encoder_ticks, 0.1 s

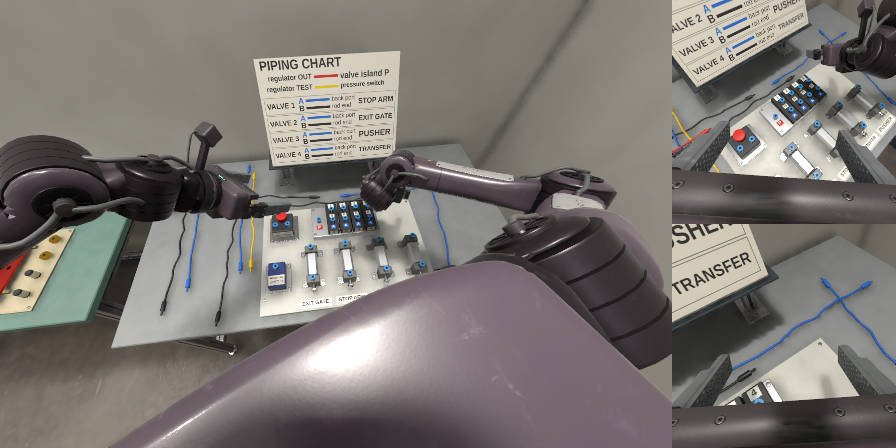R joints 18 65 -39 111 -61 -78 -23, 468 -430 1000, 45 -62 -64, -81 -59 0, 110. L joints 81 37 -77 116 -54 -9 -86, 464 -71 1188, 26 -67 -70, -93 -36 0, 110. Torso joints 872. Base. Head -31 58. Camera 116 -35 1569, 46 -27 -85, -51 -86 0
2248,2791,1608,3316,1355,1156,1791,110,2972,2475,1173,3370,1433,1949,1071,110,872,0,0,2048,1700,2702

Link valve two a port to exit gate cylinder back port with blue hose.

2249,2794,1605,3316,1359,1159,1790,110,2972,2473,1173,3369,1432,1948,1072,110,872,-8,-48,2048,1700,2702
